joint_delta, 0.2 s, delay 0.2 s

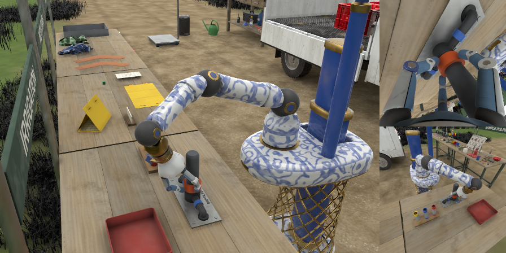R joints 6 67 59 61 -38 100 -144, 514 183 66, -46 -7 -88, -88 -12 47, 52, tips 0 -16 147, 38 21 148, -37 20 147. Torso joints 465. Base. Camera 767 1030 743, -27 -85 -46, -95 30 0

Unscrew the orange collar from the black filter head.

R500500500502501499502523t500489500i508508499m490506499 B500500500
